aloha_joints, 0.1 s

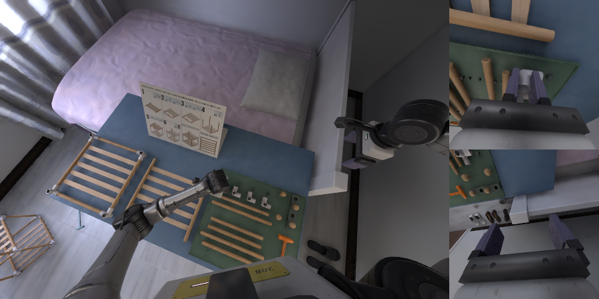R joints 53 97 -58 133 90 -84 -23, 307 -440 335, -1 0 -100, 87 -50 -1, 84. L joints 28 17 -74 108 32 -99 137, 306 -2 46, 0 0 -100, 86 -50 0, 20. Torso joints 441. Base. Camera 214 -10 784, 36 -6 -93, -17 -98 0
[0.484, 0.290, -1.288, 1.878, 0.551, -1.721, 2.386, 0.21, 0.926, 1.697, -1.011, 2.324, 1.574, -1.463, -0.404, 0.90, 0.441, 0.000, 0.000, 0.000]

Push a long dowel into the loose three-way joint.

[0.535, 0.323, -1.259, 1.962, 0.624, -1.789, 2.353, 0.01, 0.933, 1.479, -0.983, 2.314, 1.504, -1.577, -0.234, 0.47, 0.441, 0.000, 0.000, 0.000]
